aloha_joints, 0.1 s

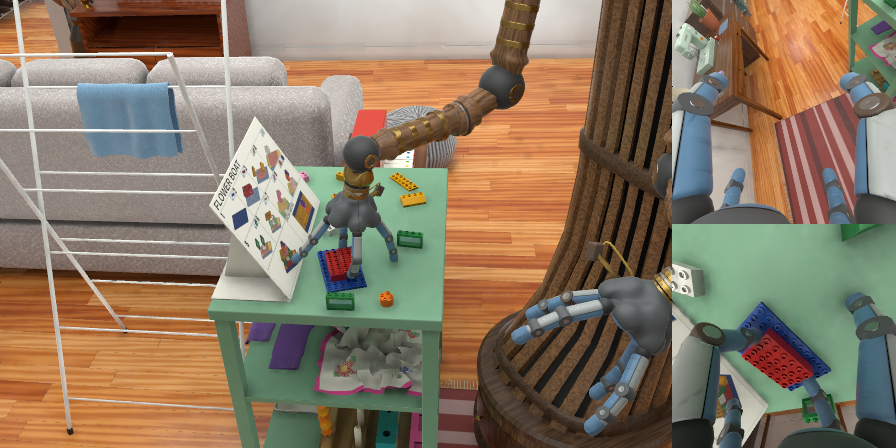R joints 0 6 -7 84 -3 -82 -67, 618 -209 794, 17 -4 -99, 28 96 0, 90, tips 0 -55 179, 116 0 177, 0 55 178, -124 0 174. L joints 20 3 28 109 43 -90 36, 590 492 1041, 71 -27 -65, -29 -95 8, 195, tips 0 110 179, 110 0 179, 0 -110 179, -110 0 179. Torso joints 566. Base. Camera 1195 1073 1869, -33 -75 -57, -90 44 -7
[0.343, 0.057, 0.490, 1.897, 0.757, -1.564, 0.630, 1.00, 0.000, 0.110, 0.179, 0.110, 0.000, 0.179, 0.000, -0.110, 0.179, -0.110, 0.000, 0.179, -0.001, 0.105, -0.118, 1.474, -0.060, -1.426, -1.164, 0.46, 0.000, -0.055, 0.179, 0.116, 0.000, 0.177, 0.000, 0.055, 0.178, -0.124, 0.000, 0.174, 0.566, 0.000, 0.000, 0.000]

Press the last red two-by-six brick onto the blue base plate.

[0.343, 0.058, 0.490, 1.897, 0.757, -1.564, 0.630, 1.00, 0.000, 0.110, 0.179, 0.110, 0.000, 0.179, 0.000, -0.110, 0.179, -0.110, 0.000, 0.179, 0.000, 0.110, -0.118, 1.461, -0.057, -1.425, -1.173, 0.39, 0.000, -0.048, 0.177, 0.116, 0.000, 0.177, 0.000, 0.046, 0.176, -0.128, 0.000, 0.172, 0.566, 0.000, 0.000, 0.000]
